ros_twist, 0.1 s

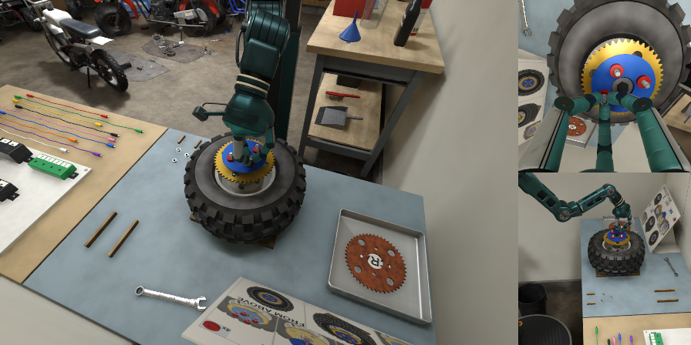R 594 78 223, 0 1 -100, -96 26 0, 8, tips 0 -13 152, 11 6 152, -10 6 152. Base. Camera 954 175 615, -63 -13 -77, -22 98 1

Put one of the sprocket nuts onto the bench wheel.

twist: {linear: {x: -0.008, y: 0.006, z: -0.003}, angular: {x: -0.06, y: 0.05, z: -0.84}}
gripper: {position: 0.000}
thumb: {thumb_x: 0.000, thumb_y: 0.000, thumb_z: 0.000}
index: {index_x: 0.000, index_y: 0.000, index_z: 0.000}
middle: {middle_x: 0.000, middle_y: 0.000, middle_z: 0.000}
cmd_vel: {linear: {x: 0.000, y: 0.000}, angular: {z: 0.00}}
